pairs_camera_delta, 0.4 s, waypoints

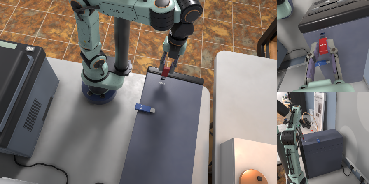R 82 -72 612, -10 50 86, 97 24 -3, 17. Camera 979, 8 -41 -91

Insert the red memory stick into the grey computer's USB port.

position x=-1 y=+2 z=+7 grip=-17
